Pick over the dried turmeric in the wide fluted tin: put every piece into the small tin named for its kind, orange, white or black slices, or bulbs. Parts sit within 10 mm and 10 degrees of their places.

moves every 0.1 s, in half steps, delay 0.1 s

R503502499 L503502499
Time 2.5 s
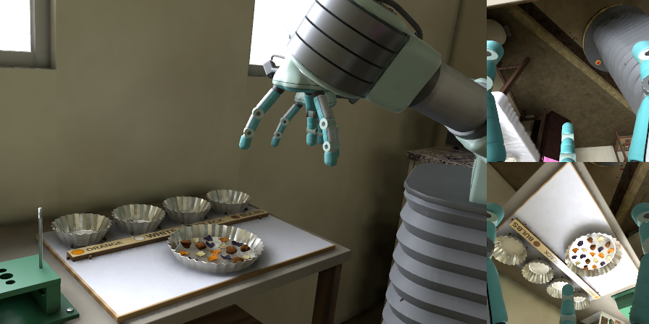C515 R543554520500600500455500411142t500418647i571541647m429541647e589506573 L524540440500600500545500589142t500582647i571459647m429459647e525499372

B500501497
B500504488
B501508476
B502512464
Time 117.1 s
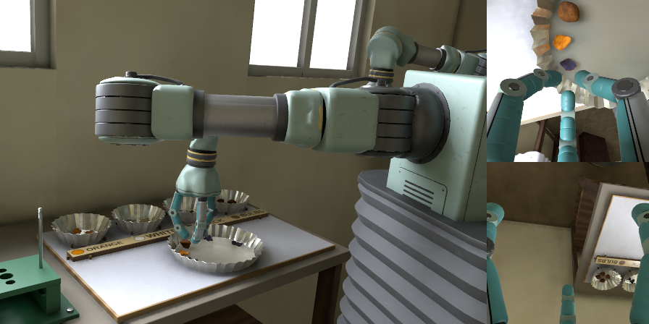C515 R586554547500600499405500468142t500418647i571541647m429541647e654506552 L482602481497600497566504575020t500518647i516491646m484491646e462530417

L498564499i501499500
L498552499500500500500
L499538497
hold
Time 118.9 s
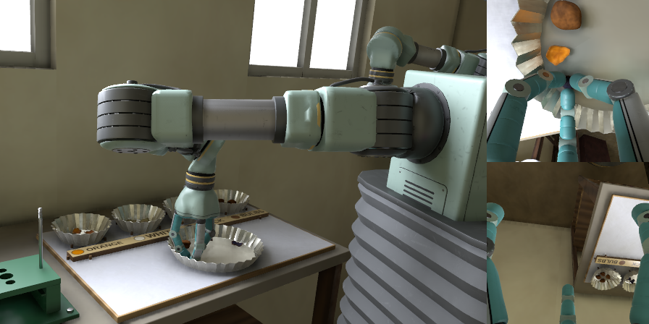C515 R586554547500600499405500468142t500418647i571541647m429541647e654506552 L482611481497600497566504575009t500511645i511495646m488493646e461532419

L498466508501502498500
L497442521500504496500
L495436553501506494500e496482544
L491448587500506493500e496486583
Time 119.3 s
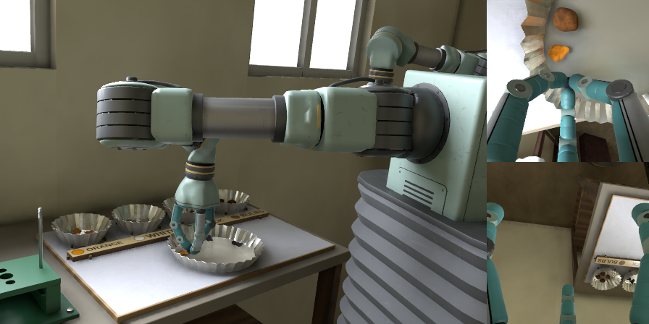C515 R586554547500600499405500468142t500418647i571541647m429541647e654506552 L482605483498600497567504574007t500510645i510496646m488493646e461531419

L488468616500508493500t500497499e499492613
L488488632500508493500e505496628
L489496635502508492500e513500633
L488502636502508492500e521504628
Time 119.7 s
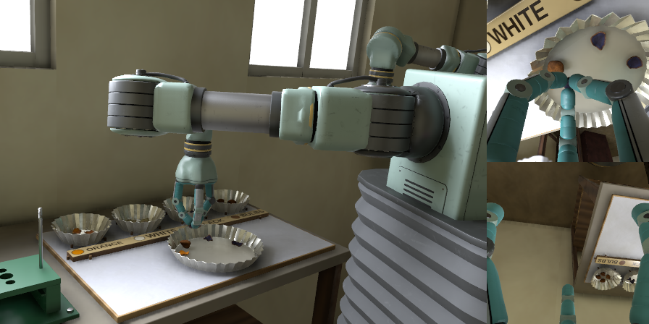C515 R586554547500600499405500468142t500418647i571541647m429541647e654506552 L481599503503600496571501571007t500510645i510496645m488493646e461529434

L488500636504508493500
L490502637504508493500
L489508635504506493500
L489518630502506492500
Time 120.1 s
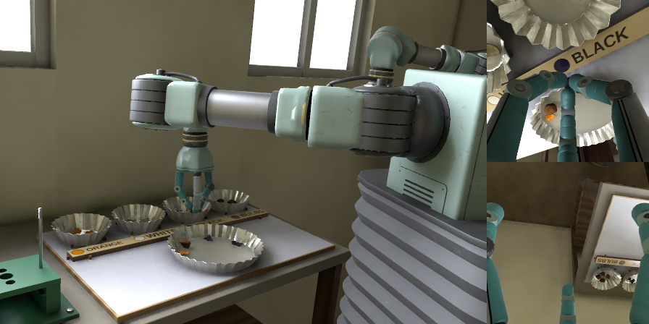C515 R586554547500600499405500468142t500418647i571541647m429541647e654506552 L479599526507600497574496567007t500510645i510496645m488493646e465530455

L490532610501506494500
L492552581503508495500
L495560545503506495500
L496556519
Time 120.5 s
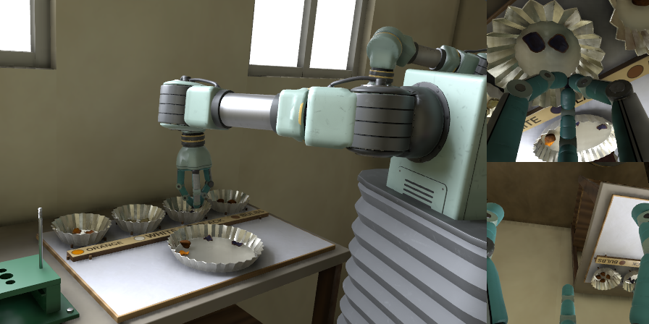C515 R586554547500600499405500468142t500418647i571541647m429541647e654506552 L477605544511599497576493564007t500510645i510496645m488493646e474533474

L497538505
hold
hold
hold
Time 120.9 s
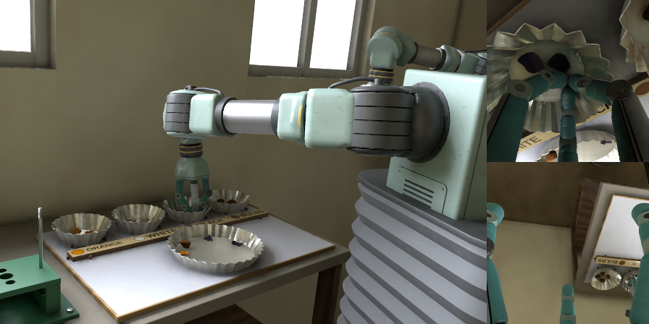C515 R586554547500600499405500468142t500418647i571541647m429541647e654506552 L477611546513599498577492564007t500510645i510496645m488493646e477537478

hold
L498500496
L496498495t500500499i497500499m505502498
L496488495t500504500i502497500m500500499
L499474495t500507501i504495501m498498500
L505454480502498504500t500507502i505495501m497498501
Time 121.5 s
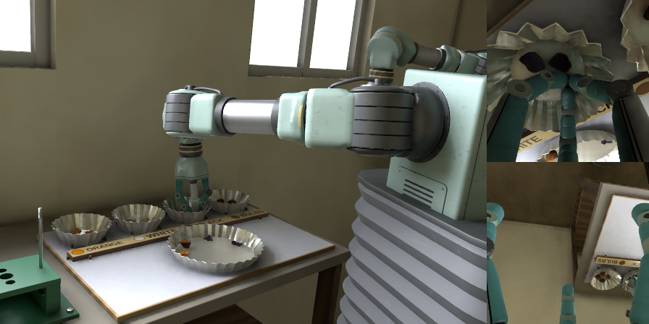C515 R586554547500600499405500468142t500418647i571541647m429541647e654506552 L477610546513599498577492564008t500511645i510496645m488493646e476537478

L513440457503494506500t500504501m497498501
L526446423502490508500
L536462394502488508500
L542482376502488508500
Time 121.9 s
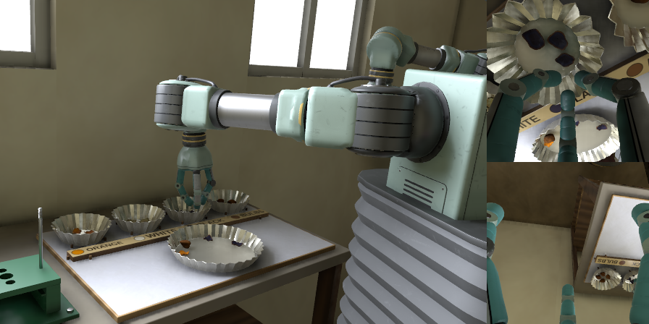C515 R586554547500600499405500468142t500418647i571541647m429541647e654506552 L479601541509600500575493566018t500517646i515491646m485492647e471532470

L544494373502490508500
L539500384502490508500
L534502402503490506500
L526502427503490506500
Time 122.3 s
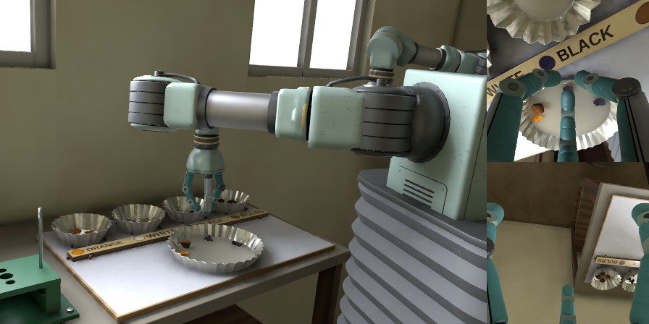C515 R586554547500600499405500468142t500418647i571541647m429541647e654506552 L486599520504600502571496570019t500517646i515491646m485491647e464530452

L517502450503490506500
L510502471
L504502486501496503500
hold
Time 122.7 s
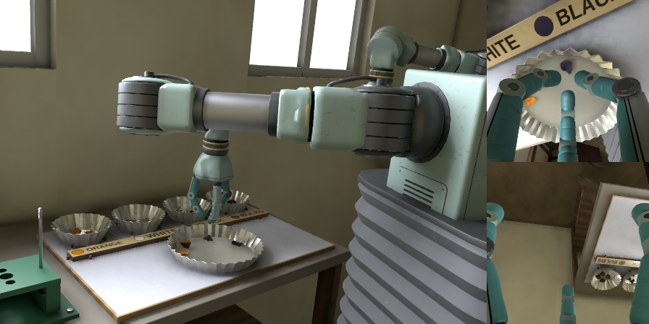C515 R586554547500600499405500468142t500418647i571541647m429541647e654506552 L489599510499600504567497574019t500517646i515491646m485491647e462530443

hold
hold
L497522498t500502500i501499500m498499500
L496544500
L497562498
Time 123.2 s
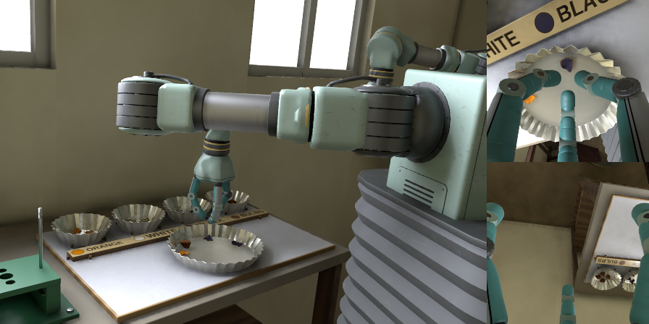C515 R586554547500600499405500468142t500418647i571541647m429541647e654506552 L489599510499600504567498575019t500518646i515491646m485491647e462530443

L497564498i501500500
L499552497
L499538497
hold
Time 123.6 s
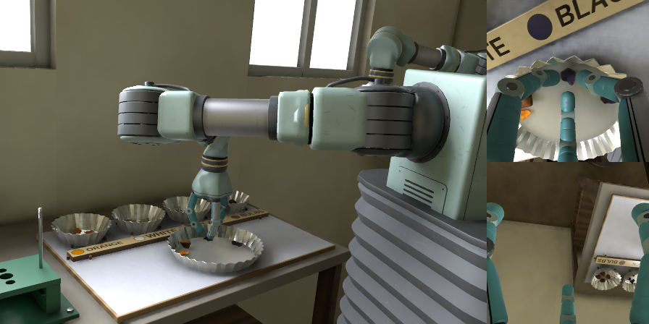C515 R586554547500600499405500468142t500418647i571541647m429541647e654506552 L489610510499600504566498575022t500519646i516491647m483490647e463535444

hold
hold
Lt500497500i497502500m503502500
Lt500496500i496502500m504502500
Lt500496500i496502500m504502500
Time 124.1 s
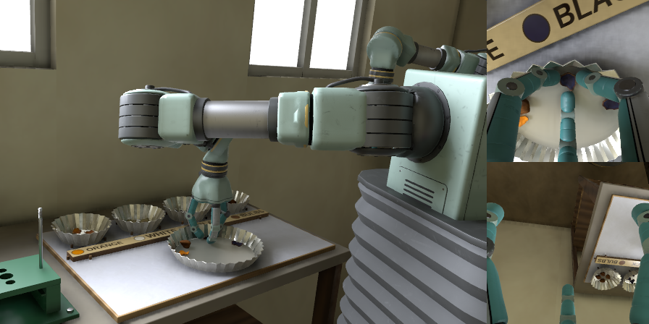C515 R586554547500600499405500468142t500418647i571541647m429541647e654506552 L489611510499600504567498575021t500519646i516491647m484491646e463536444

Lt500496500i496502500m504502500
Lt500499500i498501499m501501499
Lt500497498i495503497m505503497
L499502497t500496497i494504496m506504496
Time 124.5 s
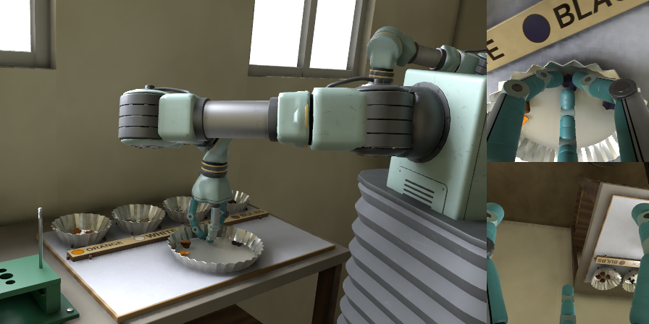C515 R586554547500600499405500468142t500418647i571541647m429541647e654506552 L489611510499600504567498575013t500515647i513493647m487492647e463536444

L499492497t500497499i495503498m504503498
L497478501t500498500m503502499
L491452511498506503500
L481436528494514506500
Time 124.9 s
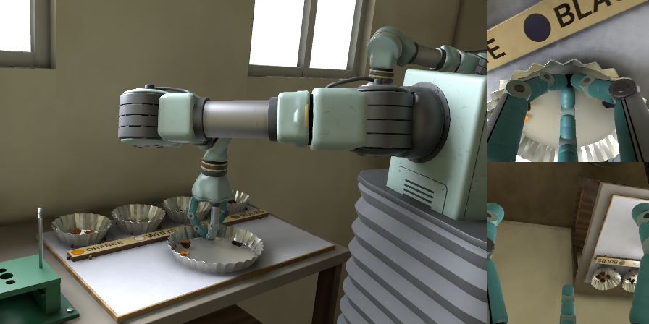C515 R586554547500600499405500468142t500418647i571541647m429541647e654506552 L489610510499600504567498575006t500513645i508495645m491495645e463535444

L462440557492520509500
L446456585490522510500i498501499
L434478603490522510500t500498499
L429492611490520510500
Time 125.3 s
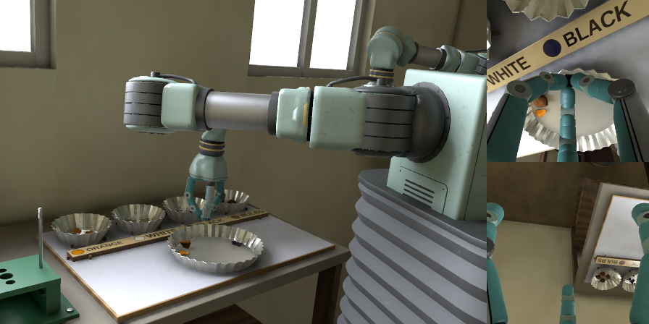C515 R586554547500600499405500468142t500418647i571541647m429541647e654506552 L484600518495600500573503568006t500512645i508495645m491495645e464530452

L428510608490520510500m503502499
L434524603491520508500t500497499i497502498m504502498
L449544579491522508500
L465560552491520508500
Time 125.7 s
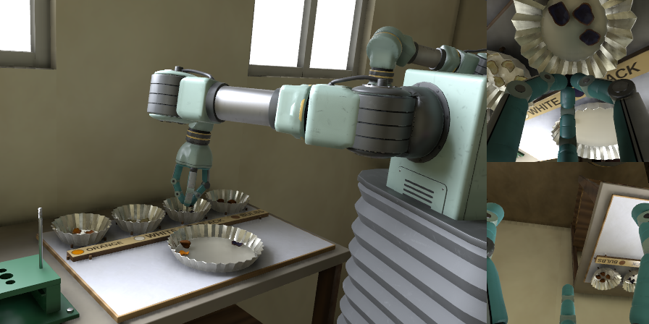C515 R586554547500600499405500468142t500418647i571541647m429541647e654506552 L472600537490599494580512558006t500512645i508495645m491495645e471529471

L481560524493516508500t500497498
L492548507
L497528501
hold
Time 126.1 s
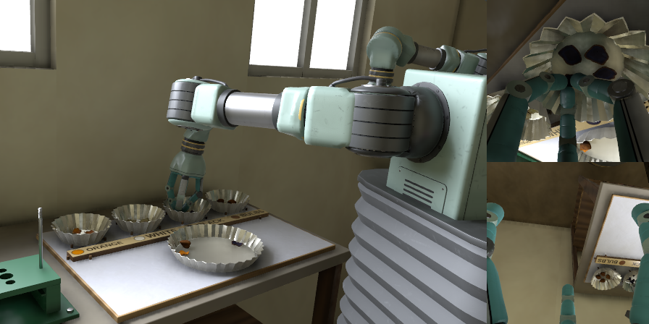C515 R586554547500600499405500468142t500418647i571541647m429541647e654506552 L467609544485598491585517550005t500512645i508495645m491495645e478533480

hold
hold
hold
L502502497t500498499
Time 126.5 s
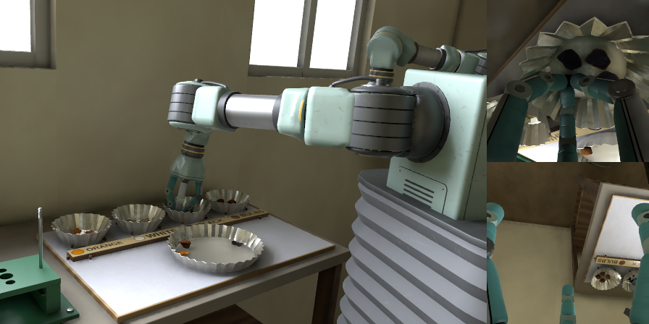C515 R586554547500600499405500468142t500418647i571541647m429541647e654506552 L467611544485598491585518549005t500512645i508495645m491494645e478534481

L501498498t500499500i499500499m501501499
L501488498t500503501i504498501m497499501
L500476496t500506502i507496502m494497502
L504456481501502498500m493497502
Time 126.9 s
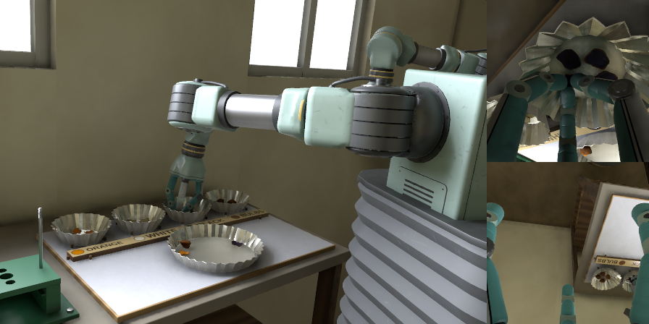C515 R586554547500600499405500468142t500418647i571541647m429541647e654506552 L467610544485598491585518549006t500512645i509495644m491495645e478534481

L506442462502506497500
L511446430501508494500t500501500
L514462400502510492500m499499500
L518482377502510492500
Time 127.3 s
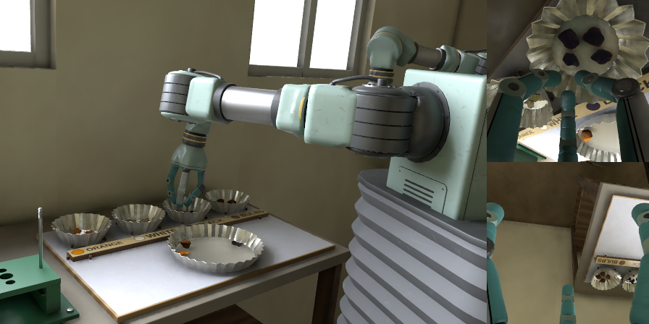C515 R586554547500600499405500468142t500418647i571541647m429541647e654506552 L468602540486599492587516547019t500518647i515491646m485492647e474528474

L521492369502510492500
L523498365501510494500
L522500367501510494500
L522502370501510494500
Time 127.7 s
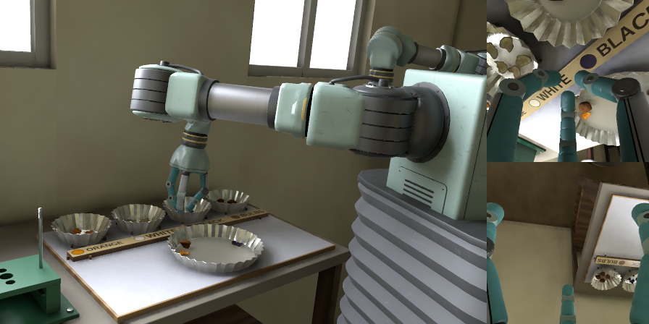C515 R586554547500600499405500468142t500418647i571541647m429541647e654506552 L472599519489599495590512542019t500518647i515491646m484491647e465526454

L519502375502510492500
L519502388502510492500
L516502405502510492500
L512502431501510494500
